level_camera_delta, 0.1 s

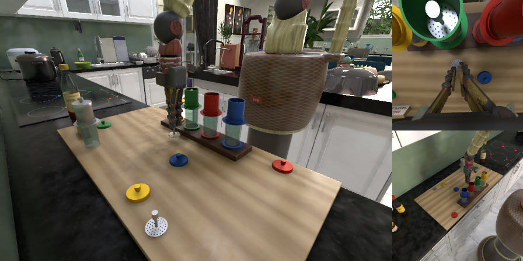R -75 248 592, 0 100 0, 70 0 -72, 8. Camera 341, 0 43 90, 100 -1 0

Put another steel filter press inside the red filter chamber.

R503458500500500500492
